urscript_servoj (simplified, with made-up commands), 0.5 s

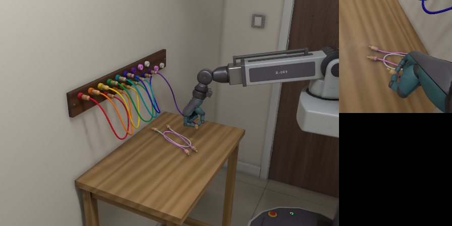R joints -15 80 34 11 -65 -16, 550 183 70, -35 -7 -93, 81 48 -34, 0, tips 19 36 105, 19 58 103, 7 32 71, -8 29 64, -17 31 56. Torso joints 703. Base. Camera 92 1529 784, 37 -83 -42, -91 -41 1
servoj([-0.2585, 1.3947, 0.034, 0.1962, -1.1405, -0.2824])
rq_move(255)
set_thumb([0.019, 0.036, 0.105])
set_index([0.019, 0.058, 0.103])
set_middle([0.007, 0.032, 0.071])
set_ring([-0.008, 0.029, 0.064])
set_little([-0.017, 0.031, 0.056])
set_torso([0.703])
set_base([0.000, 0.000, 0.0000])

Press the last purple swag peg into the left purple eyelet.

servoj([-0.3024, 1.4878, 0.020, 0.0556, -1.1414, 0.4268])
set_thumb([0.022, 0.064, 0.081])
set_index([0.026, 0.033, 0.080])
set_little([-0.017, 0.031, 0.057])
